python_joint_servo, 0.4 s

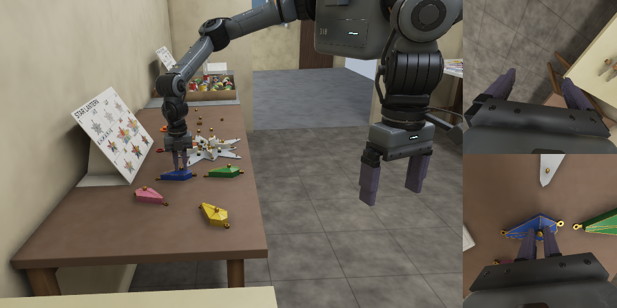R joints 73 30 -106 68 -62 -5 52, 533 -242 44, 0 0 -100, -98 22 0, 19. L joints -4 108 -17 129 -62 1 37, 300 450 244, 0 0 -100, 100 0 0, 94. Torso joints 665. Base. Camera 742 837 545, -32 -86 -39, -93 36 -4
right.servo_j([1.270, 0.522, -1.853, 1.190, -1.076, -0.087, 0.901])
right.gripper.move(0.019)
left.servo_j([-0.074, 1.889, -0.297, 2.245, -1.083, 0.024, 0.644])
left.gripper.move(0.094)
torso.move(0.665)
base.move(0.000, 0.000, 0.000)

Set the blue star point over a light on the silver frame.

right.servo_j([1.281, 0.524, -1.865, 1.199, -1.074, -0.080, 0.910])
right.gripper.move(0.000)
left.servo_j([-0.077, 1.887, -0.296, 2.244, -1.083, 0.022, 0.643])
